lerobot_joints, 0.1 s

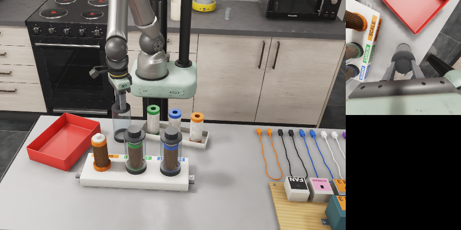R joints 51 17 47 119 -16 50 -116, 444 -77 169, 0 0 -100, -87 -50 0, 42. Torso joints 579. Base. Camera 1514 161 911, -81 -3 -59, -5 100 2
{"j1.pos": 51.5, "j2.pos": 16.7, "j3.pos": 46.5, "j4.pos": 119.5, "j5.pos": -15.9, "j6.pos": 49.9, "j7.pos": -115.7, "grip.pos": 38, "t1.pos": 579.0, "forward.pos": 0.0, "left.pos": 0.0, "turn_left.pos": 0.0}

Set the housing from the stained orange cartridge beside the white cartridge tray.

{"j1.pos": 51.4, "j2.pos": 16.8, "j3.pos": 46.5, "j4.pos": 119.5, "j5.pos": -16.1, "j6.pos": 49.8, "j7.pos": -115.5, "grip.pos": 65, "t1.pos": 578.9, "forward.pos": 0.0, "left.pos": 0.0, "turn_left.pos": 0.0}
